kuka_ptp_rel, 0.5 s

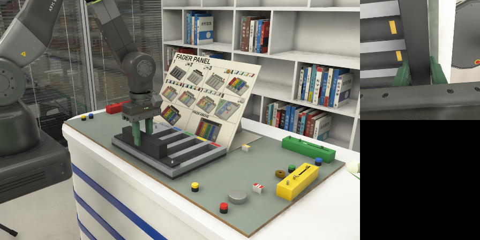R joints 11 42 114 -1 24 79, 393 -133 75, 0 0 -100, -100 0 0, 32. Torso joints 449. Base. Camera -119 -880 465, 62 70 -34, 75 -67 -1

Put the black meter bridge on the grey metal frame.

PTP_REL {A1 -0.10, A2 0.46, A3 -0.02, A4 0.03, A5 -0.40, A6 0.13}
GRIP(45.8)
